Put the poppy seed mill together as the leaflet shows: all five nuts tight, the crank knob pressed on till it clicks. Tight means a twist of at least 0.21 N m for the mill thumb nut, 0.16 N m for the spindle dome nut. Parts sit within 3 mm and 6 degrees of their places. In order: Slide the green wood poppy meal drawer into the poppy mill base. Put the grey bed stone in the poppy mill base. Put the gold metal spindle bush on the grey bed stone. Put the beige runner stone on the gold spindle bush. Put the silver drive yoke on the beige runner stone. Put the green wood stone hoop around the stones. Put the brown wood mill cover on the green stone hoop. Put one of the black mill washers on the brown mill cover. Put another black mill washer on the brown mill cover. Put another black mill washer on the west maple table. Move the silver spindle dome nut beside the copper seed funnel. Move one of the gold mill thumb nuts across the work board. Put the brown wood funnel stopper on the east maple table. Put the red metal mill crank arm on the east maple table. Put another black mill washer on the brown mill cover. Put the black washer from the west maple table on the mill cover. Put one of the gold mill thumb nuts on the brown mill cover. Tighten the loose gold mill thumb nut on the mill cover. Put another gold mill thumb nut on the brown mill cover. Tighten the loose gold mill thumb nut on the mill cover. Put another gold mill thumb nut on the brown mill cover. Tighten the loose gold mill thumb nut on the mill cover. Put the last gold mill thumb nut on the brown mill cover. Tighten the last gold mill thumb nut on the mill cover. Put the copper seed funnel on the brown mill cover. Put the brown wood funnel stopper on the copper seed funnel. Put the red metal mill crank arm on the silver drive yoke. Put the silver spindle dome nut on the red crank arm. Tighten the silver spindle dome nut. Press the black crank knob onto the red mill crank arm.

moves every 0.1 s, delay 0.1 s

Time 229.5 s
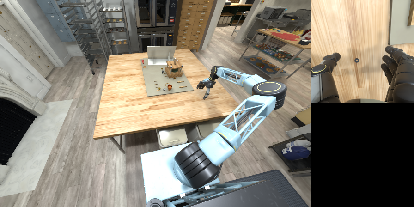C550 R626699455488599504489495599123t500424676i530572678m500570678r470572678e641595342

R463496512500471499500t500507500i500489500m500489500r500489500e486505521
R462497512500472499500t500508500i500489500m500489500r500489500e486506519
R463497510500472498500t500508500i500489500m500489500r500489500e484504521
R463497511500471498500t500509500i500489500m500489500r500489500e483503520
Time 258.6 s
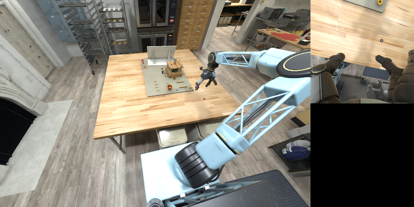C550 R609660432501600501591499540088t500438676i530625657m500549678r470625657e626552327

R501467447499491501500t500509500m500489485e498472448
R501468448499491501500t500509500m500490488e496473448
R501469450498491501500t500509497m500490493e494476450
R502471453498492501500t500510492m500491497e492479453
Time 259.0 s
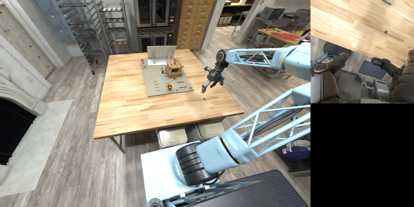C550 R610647410501600502585499553063t500448676i530625657m500533662r470625657e625539304

R501477463499493501500t500511487m500497499e493485461
R501483473499495501500t500511485m500497500e495491472
R501491485t500510489e498496486
Rt500509494
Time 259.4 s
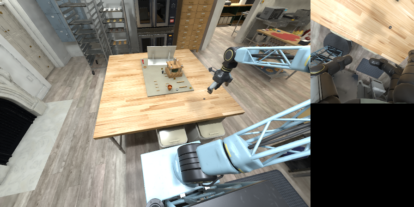C550 R610638395500600501580499560042t500463662i530625657m500527660r470625657e621531287

Rt500507498
Rt500495504i500500501m500498499
Rt500493503m500499500
Rt500497500 B500500502
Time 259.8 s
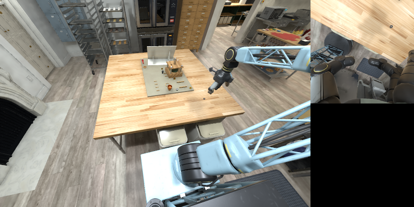C550 R610638395500600500580500560036t500467659i530625656m500526660r470625657e621531285

Rt500502498m500501500 B499500507
B499500515
B498500523
R498499501t500503499 B497500529
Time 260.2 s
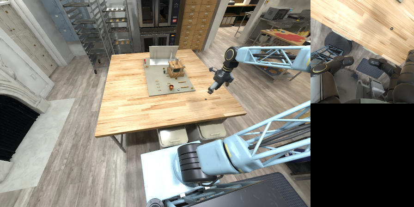C550 R610638395499600500580500560037t500466658i530624657m500526660r470625657e622531285

R498500500500499500500t500505500 B496500536
Rt500504499i500499501m500496499r500499501 B496500542
R500500500t500501500i500500499m500499500r500500499 B496500548
Rr500500499 B495500553
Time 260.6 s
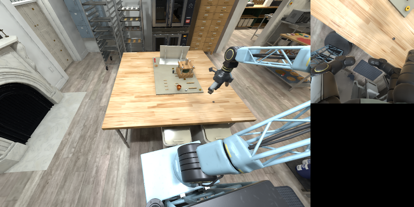C550 R610638395499600500580500560032t500470658i530624658m500525660r470624657e622531285

Rt500502500i500501499m500502500r500501499 B495500559
R499500500t500502500m500501500 B494500564
B494500568
B493500571
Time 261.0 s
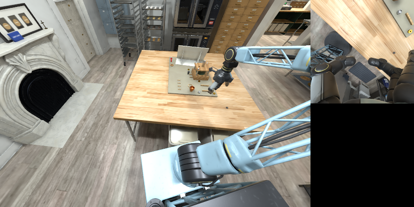C550 R610638395499600500580501560032t500471658i530625656m500526660r470625656e622531284

B493499574
B493499578
R499499500 B493499580
B492499580
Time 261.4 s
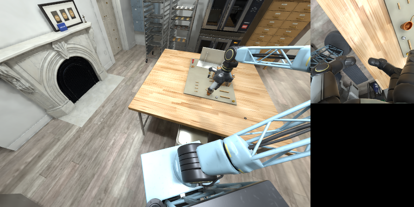C550 R610638395499600500580500560031t500471658i530625657m500526660r470625657e622531284

B492499581
B492499582
B493499582
B493499580
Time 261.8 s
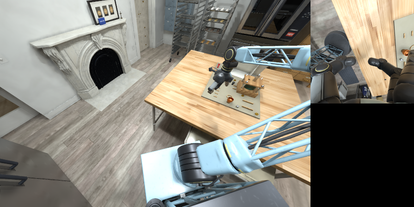C550 R610638395499600500580500560031t500471658i530625657m500526660r470625657e622531284

B493499579
B493499577
B493499574
B493499570
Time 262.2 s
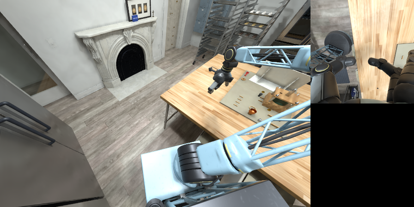C550 R610638395500600500580500560031t500471658i530625657m500526660r470625657e622531284

B494499567
B494500563
B495500558
R501500499 B495500552
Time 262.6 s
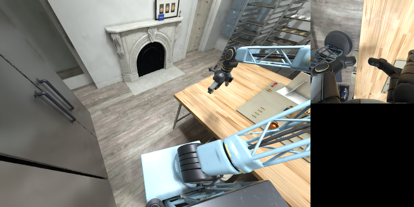C550 R610638395500600500580500560031t500471658i530625657m500526660r470625657e622531284

B496500547
B496500541
B497500535
B498500528
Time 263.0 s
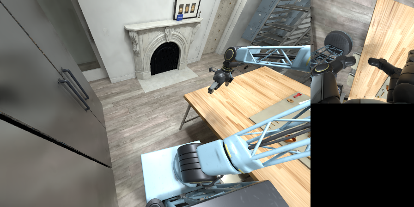C550 R610638395500600500580500560031t500471658i530625657m500526660r470625657e622531285

B498500522
R501500500 B498500515
B499500508
R501500499 B502500502
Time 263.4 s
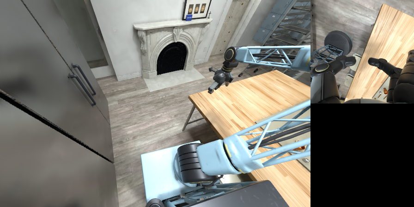C550 R610638395500600500580500560031t500471658i530625657m500526660r470625657e622531286

B508500500
B515500499
B522500500
B529500501
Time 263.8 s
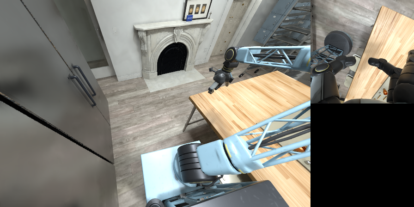C550 R610638395499600500580500560031t500471658i530625657m500526660r470625657e622531284

B536500501
B542500501
B548500501
B554500500
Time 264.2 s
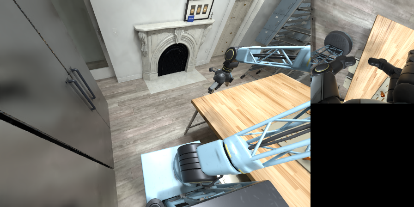C550 R610638395499600500580500560031t500471658i530625657m500526660r470625657e622531283

B559500500
B563500501
B567500501
B570500500
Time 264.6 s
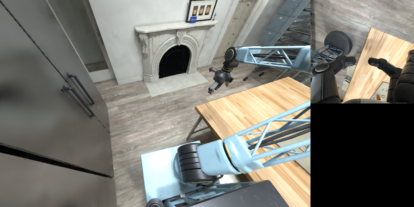C550 R610638395499600500580500560031t500471658i530625657m500526660r470625657e622531282

B572500500
B574500500
B575500501
B574500501
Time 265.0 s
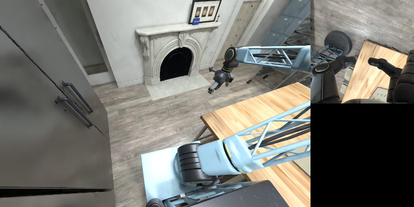C550 R610638395499600500580500560031t500471658i530625657m500526660r470625657e622531282

B573500500
B572500500
B570500500
B566500501
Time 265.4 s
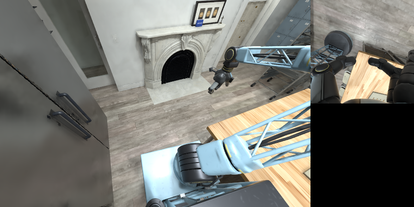C550 R610638395499600500580500560031t500471658i530625657m500526660r470625657e622531282

B562500501
B558500500
B553500500
B547500500
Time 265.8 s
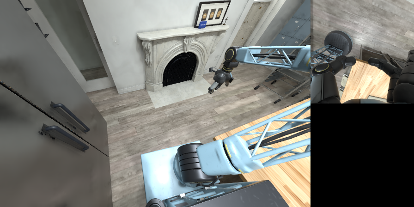C550 R610638395500600500580500560031t500471658i530625657m500526660r470625657e622531283

B541500500
B535500500
B528500500
B521500500
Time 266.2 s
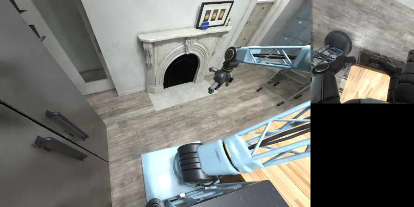C550 R610638394500600500580500560031t500471658i530625657m500526660r470625657e622531284

B513500500
B506500500
B504500497
B507500491
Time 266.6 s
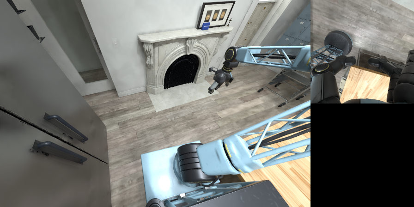C550 R610638395500600500580500560031t500471658i530625657m500526660r470625657e622531285

B513500484
B519499477
B524499471
R501500500 B530499466
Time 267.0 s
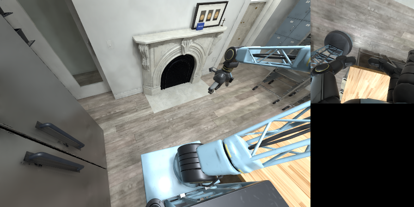C550 R610638395500600500580500560031t500471658i530625657m500526660r470625657e621531285

B535499460
B540498452
R501500500500501500500 B545498447
B550497443
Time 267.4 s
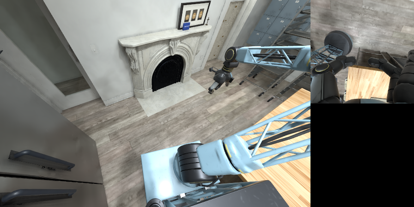C550 R610638395500600500580500560031t500471658i530625657m500526660r470625657e622531285

B554497438
B558496434
B561496430
B563496427
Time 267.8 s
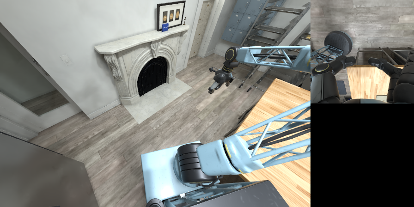C550 R611638394500600500580500560031t500471658i530625657m500526660r470625657e621531284

B565495424
B567495421
B569495421
B570495420
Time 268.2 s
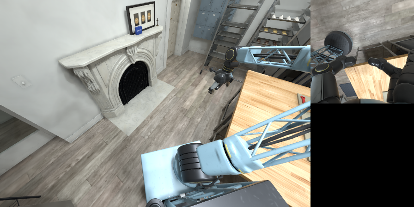C550 R611638394500600500580500560031t500471658i530625657m500526660r470625657e621531284

B570494418
B570494419
B569494421
R500500500 B568495423
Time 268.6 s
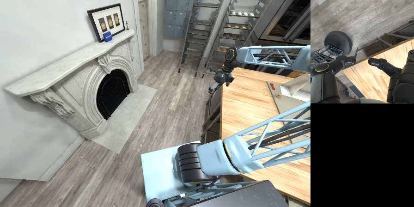C550 R611638394500600500580500560031t500471658i530625657m500526660r470625657e621531284

B566495425
B564495426
B562495428
B559496433
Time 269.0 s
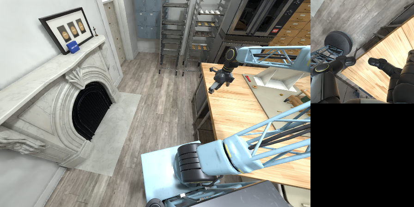C550 R611638394500600500580500560031t500471658i530625657m500526660r470625657e621531284

B555496438
B551496442
B546497447
R500500500 B542497454
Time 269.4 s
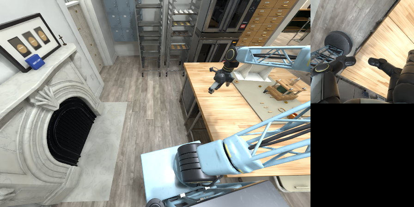C550 R611638394500600500580500560031t500471658i530625657m500526660r470625657e621531284

R499500500 B537498460
B532498467
B527499473
B521499479
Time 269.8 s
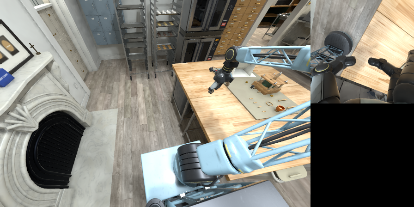C550 R610638394500600500580500560031t500471658i530625657m500526660r470625657e621531285

R499500500 B515499486
R498499500 B509499491
R499499499 B504499496
hold
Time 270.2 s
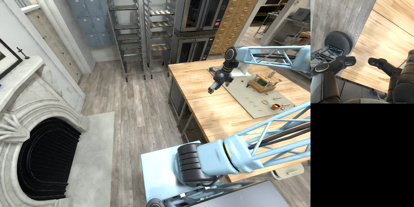C550 R610638395499600500580500560031t500471658i530625657m500526660r470625657e621531285

R500500499
hold
hold
hold
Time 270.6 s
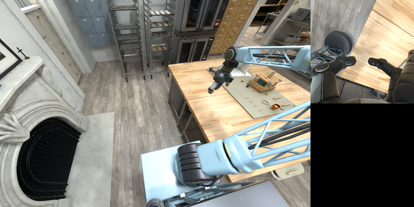C550 R610638395500600500580500560031t500471658i530625657m500526660r470625657e621531285

hold
hold
hold
B500500500
B502500500
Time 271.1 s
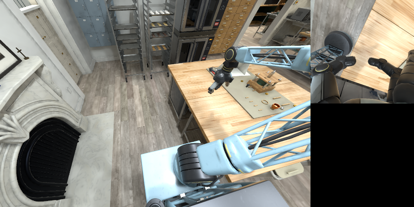C550 R610638395500600500580500560031t500471658i530625657m500526660r470625657e621531286

B505500500
B509500501
B513500503
B516500504
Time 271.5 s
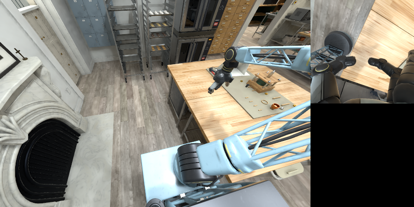C550 R610638395500600500580500560031t500471658i530625657m500526660r470625657e621531286

B520500505
B524500504
B528500506
B531501507
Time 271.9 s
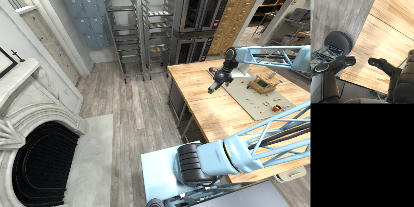C550 R610638395500600500580500560031t500471658i530625657m500526660r470625657e621531286

B534501508
B538501506
B541501505
B544501504
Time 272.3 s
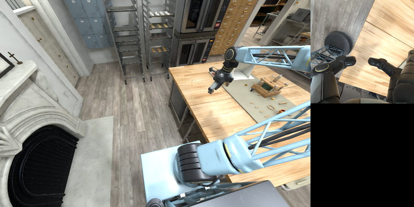C550 R610638395500600500580500560031t500471658i530625657m500526660r470625657e621531286

B547501504
B551502503
B554502502
B556501500
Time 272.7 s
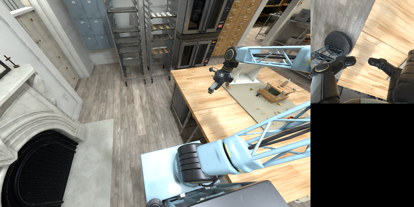C550 R610638395499600500580500560031t500471658i530625657m500526660r470625657e621531286

B558501498
B561501499
B564501499
B566501498
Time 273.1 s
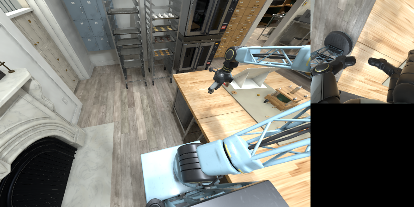C550 R610638395500600500580500560031t500471658i530625657m500526660r470625657e621531286

B567501497
B569501497
B571501497
B573500497
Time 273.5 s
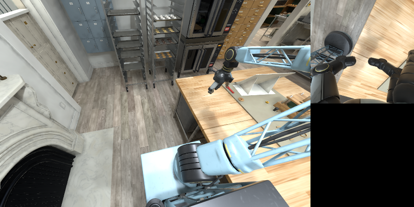C550 R610638395500600500580500560031t500471658i530625657m500526660r470625657e621531286

B574500497
B575501499
B576501500
B577500498
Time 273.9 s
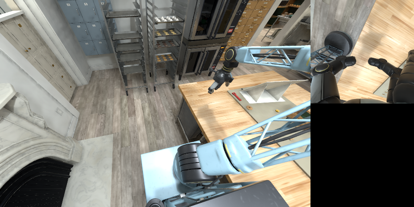C550 R610638395499600500580500560031t500471658i530625657m500526660r470625657e621531286

B578500497
B579500499
B579500499
B578500499
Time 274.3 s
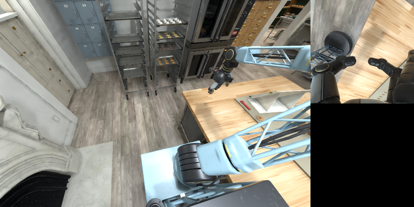C550 R610638395500600500580500560031t500471658i530625657m500526660r470625657e621531286

B578500499
B578500499
B578500500
B577500500
